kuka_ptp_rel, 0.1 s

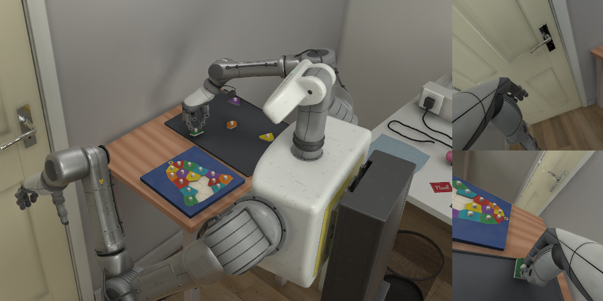R joints 41 72 -52 83 108 -47 -47, 642 -468 45, 0 0 -100, 62 78 0, 1, tips 16 38 134, 17 63 136, 7 47 77, -11 43 68. L joints 37 12 -6 118 9 -115 20, 635 225 224, 0 0 -100, -100 0 0, 104, tips 9 10 133, 25 -112 135, 6 -113 135, -11 -113 131. Torso joints 740. Base. Camera -297 971 1341, 38 -68 -63, -86 -51 3

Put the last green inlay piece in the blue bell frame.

R: PTP_REL {A1 -0.11, A2 2.55, A3 -2.61, A4 6.66, A5 -7.05, A6 4.72, A7 12.33}
R: GRIP(0.6)
